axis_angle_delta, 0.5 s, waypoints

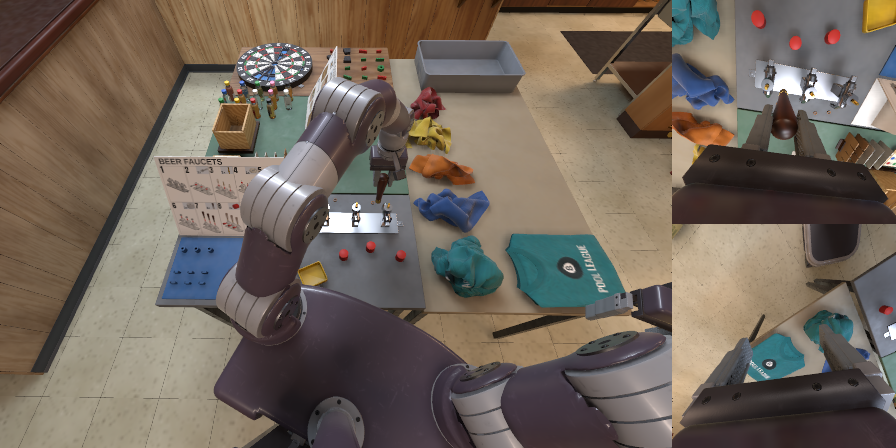R 323 -434 359, 0 0 -100, 0 100 0, 94. L 537 120 263, 1 0 -100, -40 91 0, 33. Base. Head 25 60. Camera 4 26 914, 45 21 -87, 42 -91 0

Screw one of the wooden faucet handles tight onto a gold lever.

right position: 0.0 0.0 0.0; rotation: -0.62 -0.78 0.01 0.1
left position: 1.5 -3.3 -0.4; rotation: -0.94 -0.35 0.00 0.4; gripper: 2.8
base: 0.0 0.0 0.0
